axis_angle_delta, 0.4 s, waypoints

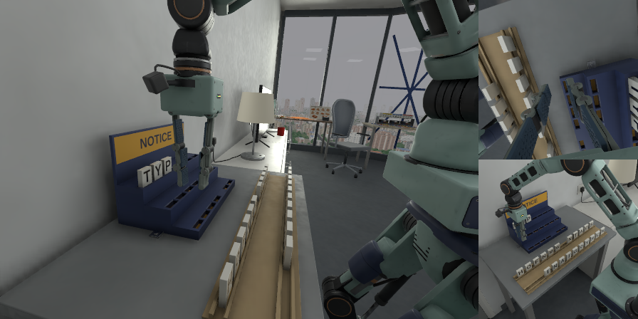R 553 177 160, -1 0 -100, 100 -2 -1, 30. Base. Camera 392 544 312, 18 -94 -28, -98 -21 6

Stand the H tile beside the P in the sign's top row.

position: -10.1 10.4 -7.5; rotation: 0.36 0.93 -0.02 0.3
base: 0.0 0.0 0.0
